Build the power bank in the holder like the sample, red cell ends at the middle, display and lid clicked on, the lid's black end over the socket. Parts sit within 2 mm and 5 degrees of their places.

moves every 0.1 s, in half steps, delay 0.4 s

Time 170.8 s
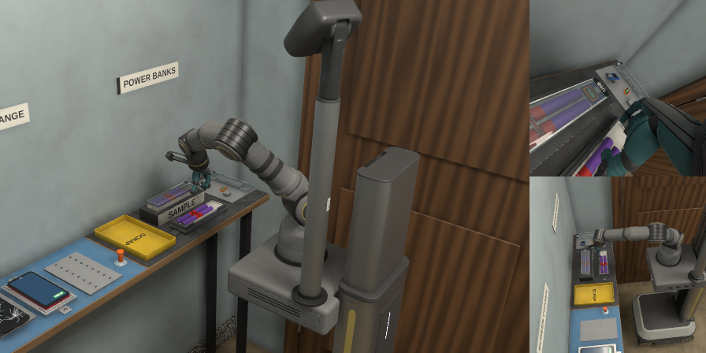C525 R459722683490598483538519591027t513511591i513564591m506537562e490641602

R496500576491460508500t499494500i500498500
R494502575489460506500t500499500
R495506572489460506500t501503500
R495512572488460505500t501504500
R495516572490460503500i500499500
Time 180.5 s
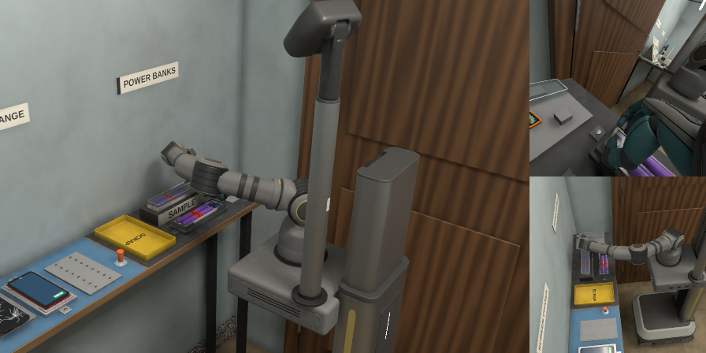C525 R472730689511593536596500472012t514522591i515557592m505537562e472672607

R506498529493424498500e519458476
R506498529492422496500e522452489
R506498532491422495500e525446502
R506498532492422494500
R506498532492424494500
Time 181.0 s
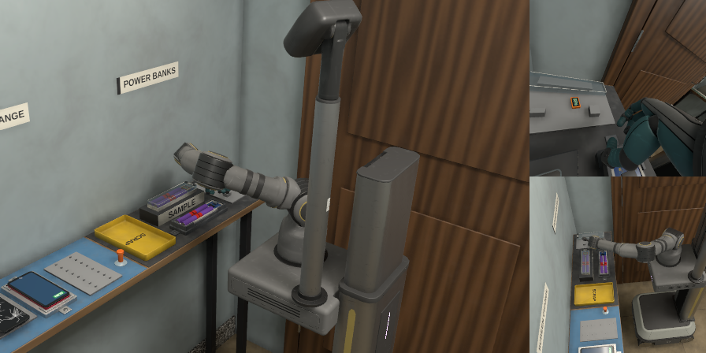C525 R473730695489595528593500536012t514522591i515557592m505537562e476663599

R506498532495422494500
R506500532494422492500
R506500532495422491500
R504500533497424490500
R503502532498424491500
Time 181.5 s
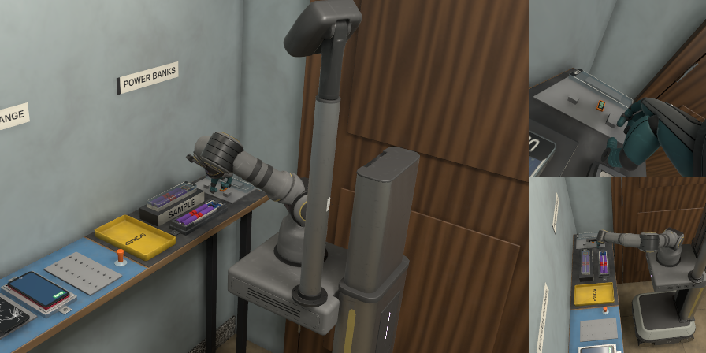C525 R473729701482597514562500579012t514522591i515557592m505537562e483649604

R501502530498424491500
R503500529499426493500
R502498527501430492500
R502498527502432493500
R500500526502434493500e600500580
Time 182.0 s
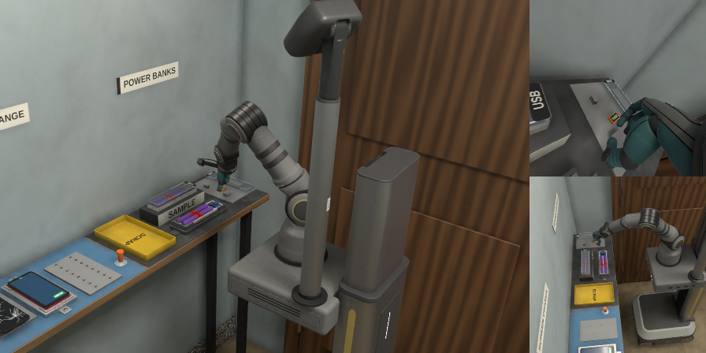C525 R474731707486599501508500600012t514522591i515557592m505537562e499635622

R502500527502432493500e602512579
R500504526502428493500e601526578
R502506527505424493500
R502508527506422495500
R503512526505428496500
